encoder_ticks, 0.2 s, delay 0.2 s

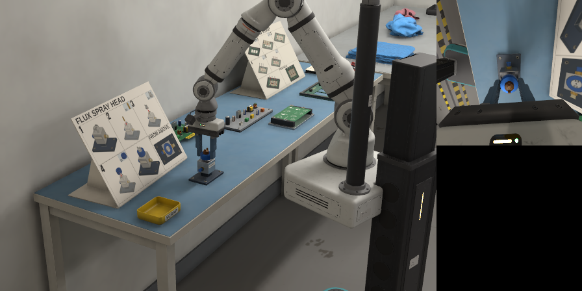R joints -39 28 118 0 34 108, 417 290 86, 0 0 -100, 94 35 0, 38. Torso joints 486. Camera -1068 1532 918, 70 -61 -38, -66 -75 0
1604,2362,3389,2051,2439,3278,38,486

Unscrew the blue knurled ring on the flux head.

1604,2364,3390,2052,2437,2655,0,486
